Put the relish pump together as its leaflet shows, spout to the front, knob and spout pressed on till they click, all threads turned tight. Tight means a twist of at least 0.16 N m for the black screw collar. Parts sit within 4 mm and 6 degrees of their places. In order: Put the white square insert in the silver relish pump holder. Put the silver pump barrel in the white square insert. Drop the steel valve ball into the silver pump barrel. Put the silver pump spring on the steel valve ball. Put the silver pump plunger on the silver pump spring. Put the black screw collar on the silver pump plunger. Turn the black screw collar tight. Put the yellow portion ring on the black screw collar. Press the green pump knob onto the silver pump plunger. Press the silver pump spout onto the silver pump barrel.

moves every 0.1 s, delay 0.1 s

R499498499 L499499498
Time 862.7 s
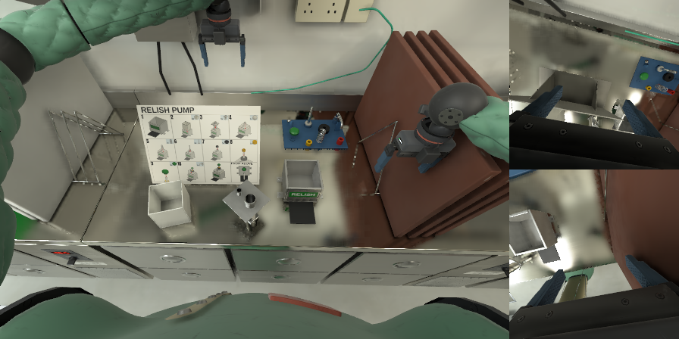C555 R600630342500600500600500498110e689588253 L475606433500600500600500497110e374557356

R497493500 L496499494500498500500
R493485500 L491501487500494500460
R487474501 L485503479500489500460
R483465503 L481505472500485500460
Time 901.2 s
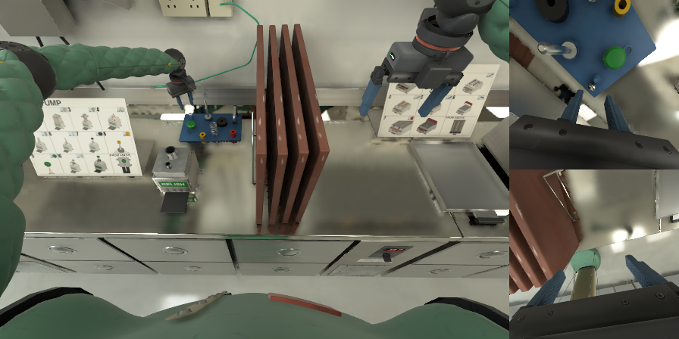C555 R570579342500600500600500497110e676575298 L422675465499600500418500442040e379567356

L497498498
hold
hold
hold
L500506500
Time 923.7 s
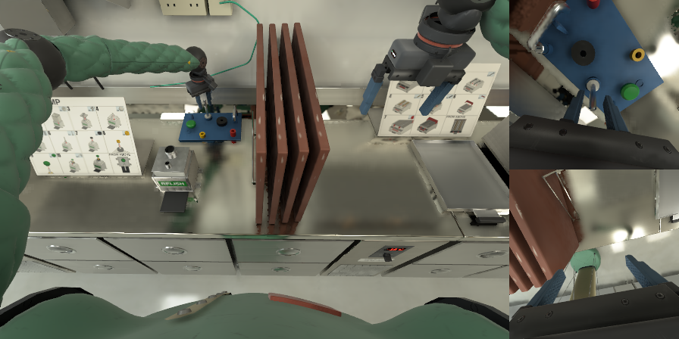C555 R570578342500600500600500497110e676574299 L444671460500600500418500442036e385562360

hold
hold
hold
hold
L498488498
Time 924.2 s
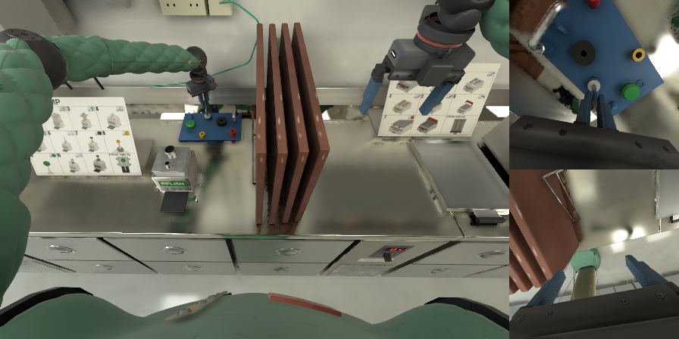C555 R570578342500600500600500497110e676574299 L444671460500600500418500442011e386563360

L498476497
L497465491
L496462481
L491464469
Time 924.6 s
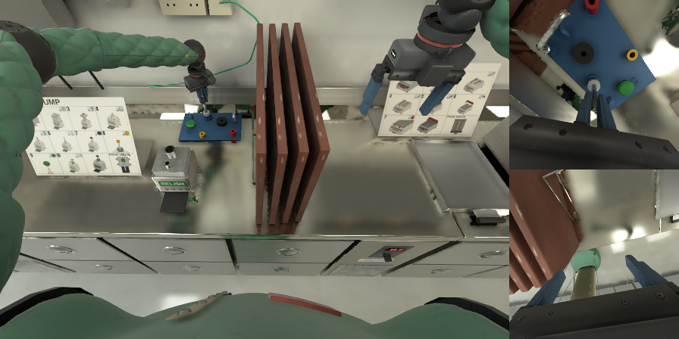C555 R570578341500600500600500497110e676574298 L444663459500600500418500442011e382557358

L489471458500500500500e472481486
L488476452e471482483
L488478453e473484482
L487479452
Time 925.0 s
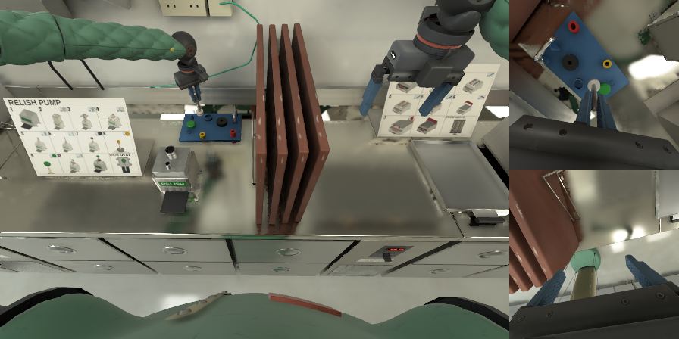C555 R570578342500600500600500497110e676575299 L441650443500600501418500442011e366546350

L488477452
L488478451
L488478451
L488478451e476490477
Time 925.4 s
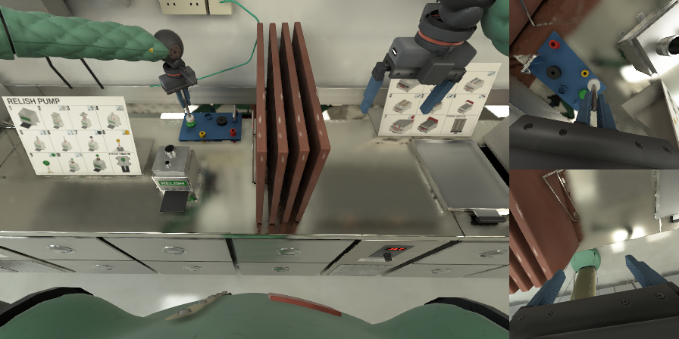C555 R570578342500600500600500497110e676574299 L436640422500600501418500442011e351538338

L488478451e477490476
L489478452e479492476
L489479452
L489480455
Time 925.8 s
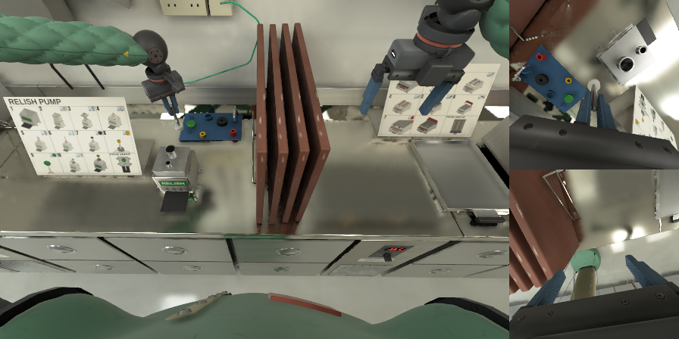C555 R571578342500600500600500497110e677575299 L431631402500600501418500442011e338533325

L490484459
L493494467
L495506477
L498514488e500504502
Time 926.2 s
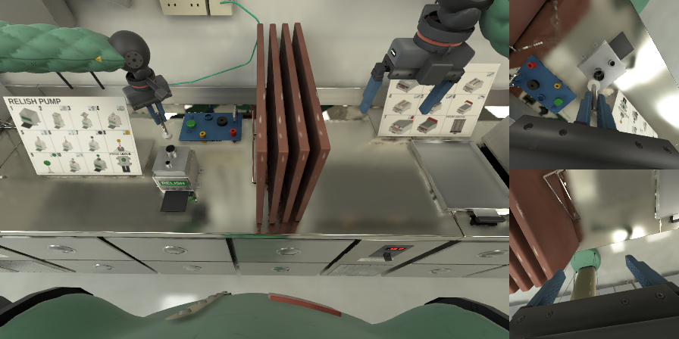C555 R571578343500600500600500497110e677575300 L427625385500600501418500442011e329533313

L499516495e504504507
L500509498
hold
hold
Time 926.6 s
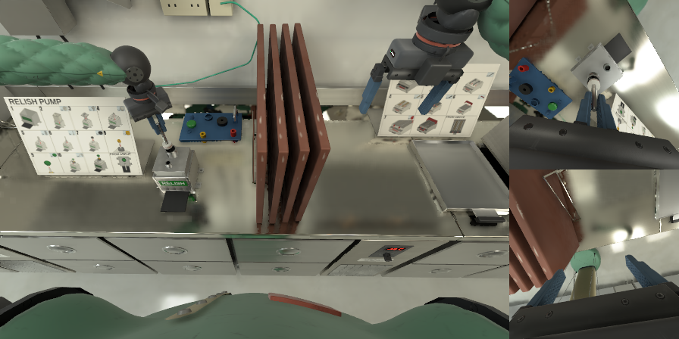C555 R571578343500600500600500497110e676575300 L426632382500600500418500442011e328535312

L500498498
hold
hold
L501499500
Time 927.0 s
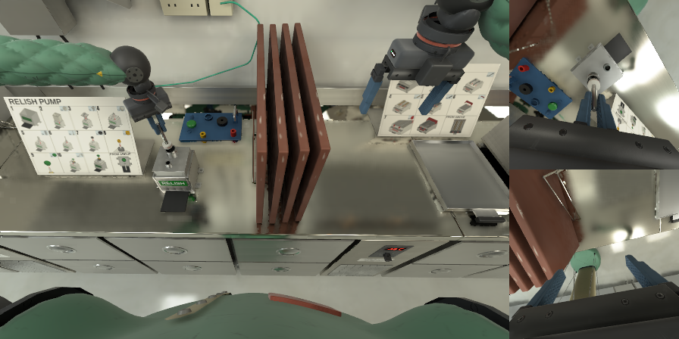C555 R571578343500600500600500497110e677575300 L426632382500600500418500442011e328535312

L502499500
hold
hold
hold
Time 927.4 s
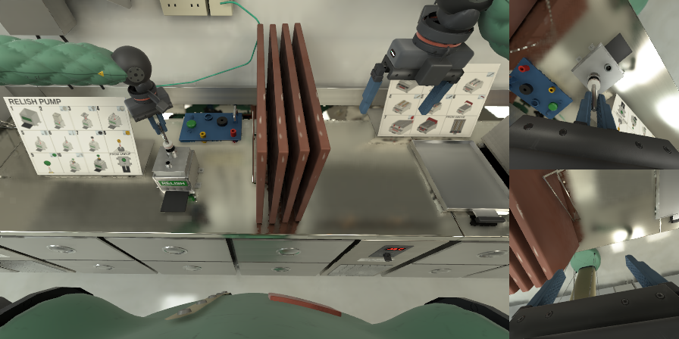C555 R570578343500600500600500497110e676575299 L426632382500600500418500442011e329535313

hold
hold
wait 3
L501503498
L501508498
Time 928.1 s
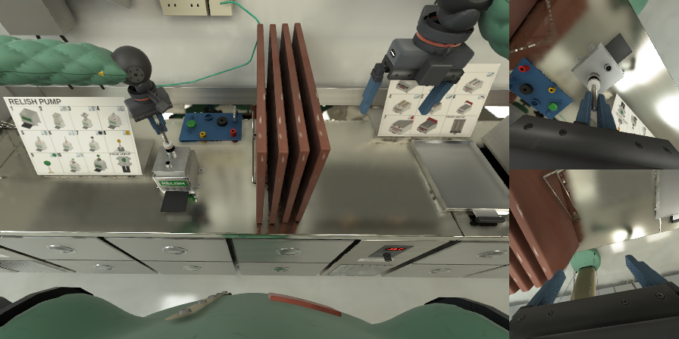C555 R571578343500600500600500497110e676575300 L426632382500600500418500442011e329535313

L500509498
L500507499
hold
hold
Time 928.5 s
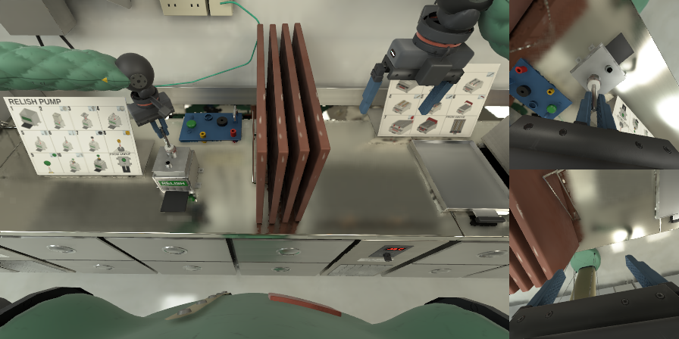C555 R571578343500600500600500497110e676575300 L427636382500600500418500442011e329537314

hold
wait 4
L499508498
L499518498
L500520499e508507512
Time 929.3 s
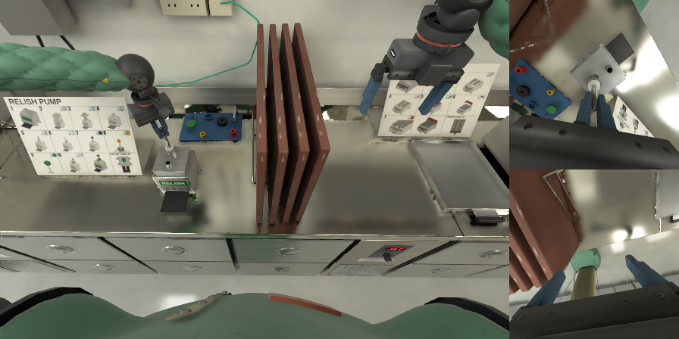C555 R570578343500600500600500497110e676575300 L427638382500600500418500442011e329538314

L500518499e508505512
L500513499
L500509498
L499504498
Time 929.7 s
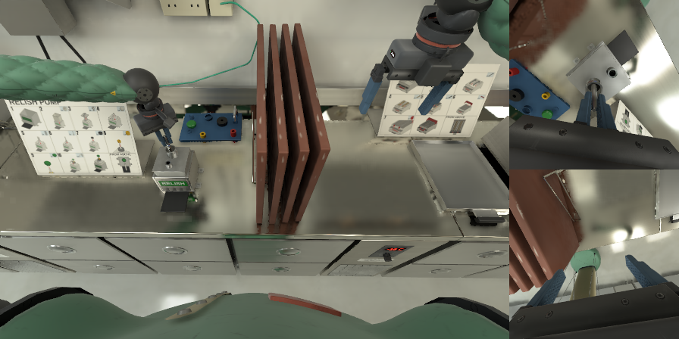C555 R571579343500600500600500497110e676575299 L427646382500600500418500442011e330540316

hold
hold
hold
L500500499500500500519
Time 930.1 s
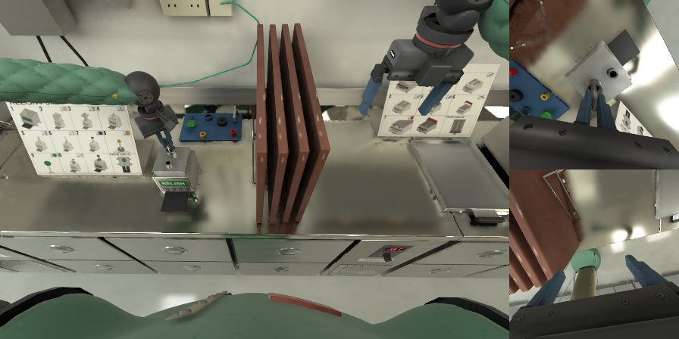C555 R571579343500600500600500497110e676575300 L426648382500600500418500442011e330541316

hold
hold
hold
L500496499
L500487498
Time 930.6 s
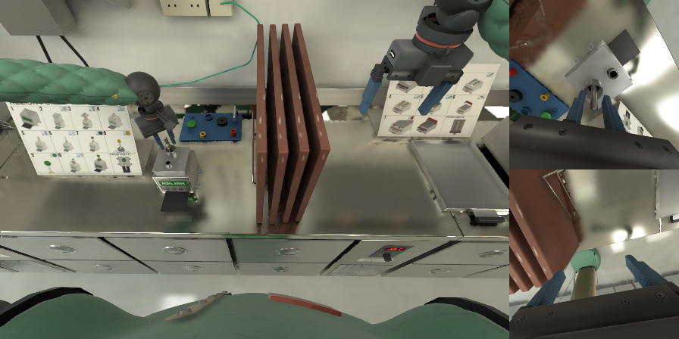C555 R571579343500600500600500497110e676575299 L427648382500600500418500442030e330541317

L500476499
L501467501500497500500e501488500
L504464505500495500540e506485505
L509474514500492500500
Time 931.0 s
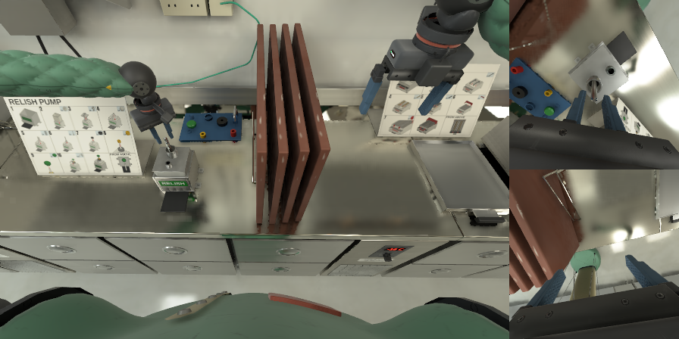C555 R571578342500600500600500497110e677575299 L427639382500600500419500441030e329538314

L513487524500490500500
L517501534500489501500
L521511542500488501500
L523515544500487500500e537505542
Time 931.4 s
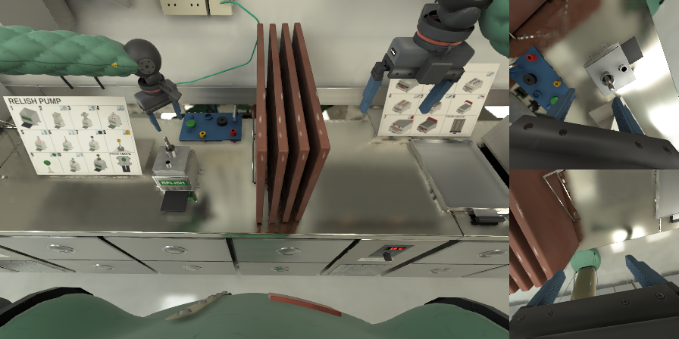C555 R571578343500600500600500497110e676575300 L432632393500600500429500430070e336534323

L523517543500487500500
L522518542501487500500
L521519541501487500500
L521519542501487500500e542516535
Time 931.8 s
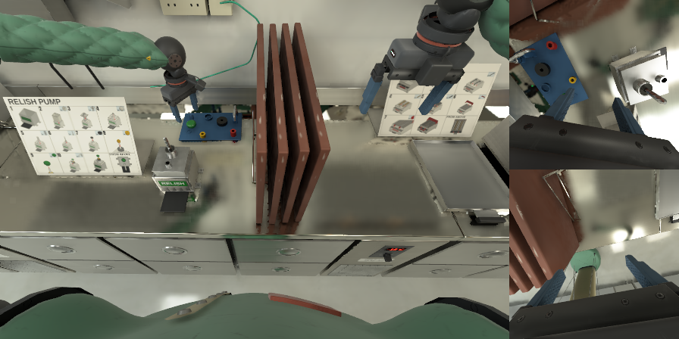C555 R570578342500600500600500497110e676575299 L442641412499600499444499417070e350538337

L521519542501487500500e543518533
L521520543501488500500e543520530
L521520543501488499500e545523529
L521519542501487500500e548524528
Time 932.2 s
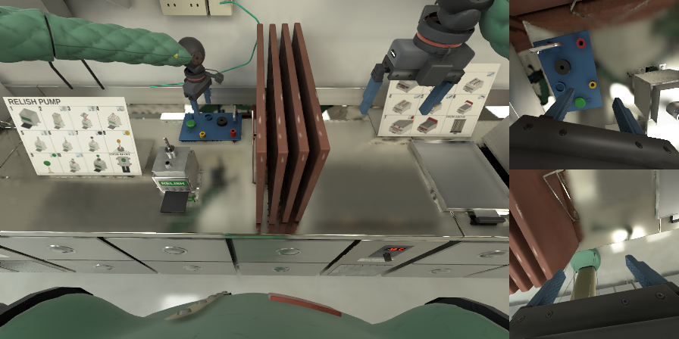C555 R570579342500600500600500497110e676575299 L451650431499600499461499408070e367544351

L519520540501487500500e549525525
L516524533501488500500
L510527523501489500500
L504526511501492500500
